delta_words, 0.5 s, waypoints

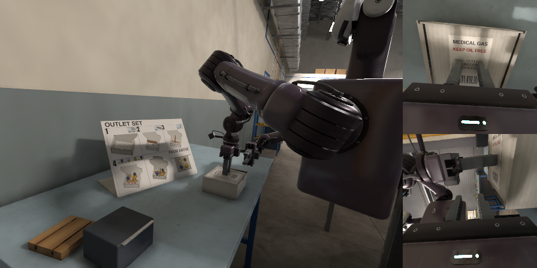R 223 261 895, -42 0 -91, -1 100 0, 30. L 135 311 851, -3 100 2, 43 -1 90, 30. Base. Camera 391, 1 18 98, 100 -8 0

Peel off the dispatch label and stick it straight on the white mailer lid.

R up 19 away 42 tipaway 0 L right 5 down 2 near 2 tipaway 0 B500500500
